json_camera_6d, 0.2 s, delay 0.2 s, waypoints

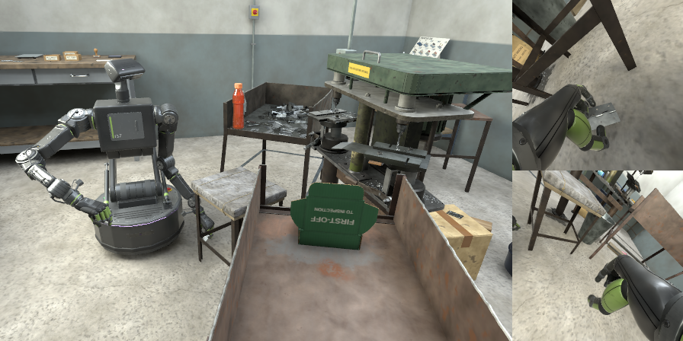R -636 224 1403, 19 90 40, 98 -16 -10, 17, tips 14 24 124, 15 69 125, 6 44 74, -10 40 66, -21 39 60. L -305 400 2021, -4 90 43, -78 -30 55, 26, tips 17 -19 107, 17 -76 107, 6 -45 64, -10 -42 57, -22 -41 52. Base. Camera 1253, 2 -91 -41
{"right": {"position": [-0.636, 0.224, 1.403], "rotation": [0.029, -0.413, 0.910, 0.982, -0.160, -0.104], "gripper": 0.017, "thumb": [0.014, 0.024, 0.124], "index": [0.015, 0.069, 0.125], "middle": [0.006, 0.044, 0.074], "ring": [-0.010, 0.040, 0.066], "little": [-0.021, 0.039, 0.060]}, "left": {"position": [-0.305, 0.400, 2.021], "rotation": [-0.620, 0.320, -0.717, -0.784, -0.297, 0.545], "gripper": 0.026, "thumb": [0.017, -0.019, 0.107], "index": [0.017, -0.076, 0.107], "middle": [0.006, -0.045, 0.064], "ring": [-0.010, -0.042, 0.057], "little": [-0.022, -0.041, 0.052]}, "base": [0.000, 0.000, 0.000]}

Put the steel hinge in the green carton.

{"right": {"position": [-0.636, 0.222, 1.402], "rotation": [0.029, -0.418, 0.908, 0.982, -0.156, -0.104], "gripper": 0.017, "thumb": [0.015, 0.024, 0.124], "index": [0.015, 0.069, 0.125], "middle": [0.006, 0.044, 0.073], "ring": [-0.010, 0.040, 0.066], "little": [-0.022, 0.039, 0.060]}, "left": {"position": [-0.305, 0.398, 2.020], "rotation": [-0.619, 0.314, -0.720, -0.785, -0.292, 0.547], "gripper": 0.011, "thumb": [0.016, -0.023, 0.106], "index": [0.016, -0.072, 0.107], "middle": [0.006, -0.045, 0.064], "ring": [-0.010, -0.043, 0.057], "little": [-0.021, -0.041, 0.052]}, "base": [0.000, 0.000, 0.000]}
